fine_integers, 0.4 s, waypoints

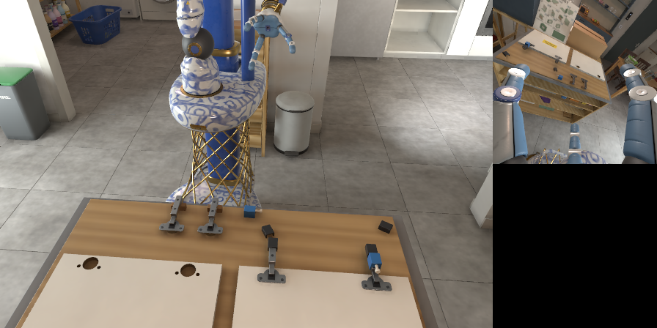R 239 266 1140, 94 6 -34, 5 -100 -3, 142, tips 0 -82 147, 71 41 147, -71 41 147. Base. Camera 1266 459 1549, -76 -18 -62, -23 97 0
23896,26620,114007,-25263,-311,-17720,14210,0,-8180,14669,7069,4077,14675,-7067,4080,14675,0,0,0

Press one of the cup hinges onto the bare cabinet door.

23890,26627,113975,-25225,-51,-17626,12423,0,-6955,14677,6006,3440,14685,-6004,3443,14685,0,0,0
